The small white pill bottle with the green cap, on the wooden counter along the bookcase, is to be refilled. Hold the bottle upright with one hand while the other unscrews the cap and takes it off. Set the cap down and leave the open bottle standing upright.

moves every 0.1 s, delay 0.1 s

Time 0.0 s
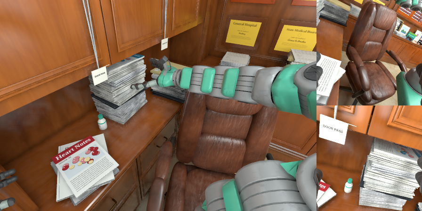C536 R480574403418517555548468582126t500425646i512574647m488574647e573541317 L398606303576518562563460434126t500575645i512426647m488426647e357557210

hold
R499502501499501499500t500506500i500494500m500494500
R495506502497501499500t500512500i500489500m500489500
R489512504494502497500t500511500i500489500m500489500
R483519506491504495500t500509499i500490499m500490499
R477526507489506494500t500507500i500489500m500489500
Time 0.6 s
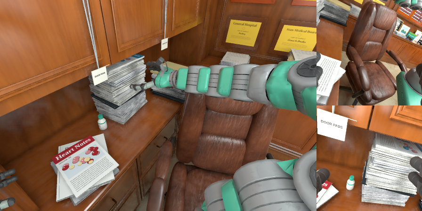C536 R477578404420523556549471582108t500437646i512562647m488562647e571539318 L398606303576518562563460434126t500575645i512426647m488426647e357557210

R472532507487507493500t500506500i500489500m500489500
R471535509486508493500t500506500i500488500m500488500
R469536509486509492500t500506500i500489500m500489500
R468538508486510493500t500507500i500496500m500496500
R468539508487511493500t500508500i500495500m500495500
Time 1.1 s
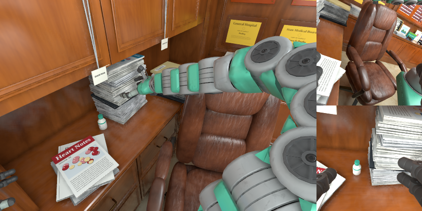C536 R462597409433547557558485580081t500447646i512545647m488545647e548533331 L398606303576518562563460434126t500575645i512426647m488426647e357557210

R469540506487511493500t500509500
R471542505488512493500t500500499
R471542504489513494500t500509499i500489499m500489499e461516526
R472542505491514495500t500502500i500499500m500499500e468526529
R471543506492513496500t500501500i500499500m500499500
